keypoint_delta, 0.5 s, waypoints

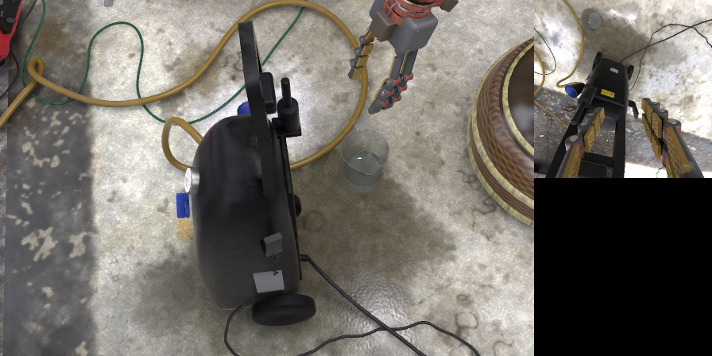R 84 1136 752, -30 94 -15, 52 2 -86, 62. Camera 1918, -7 89 46, 100 7 0

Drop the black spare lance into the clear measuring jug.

R448584585464472485418468503
